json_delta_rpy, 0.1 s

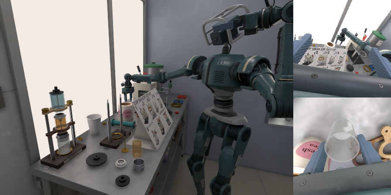R 489 -558 118, 0 0 -100, -86 -51 0, 57. L 355 253 617, 32 -94 -9, -93 -33 19, 110. Base. Camera 911 748 508, -40 -88 -26, -91 41 0

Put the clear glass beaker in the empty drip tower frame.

{"right": {"position": {"x": -0.2, "y": 0.1, "z": 10.3}, "grip": 0.46}}
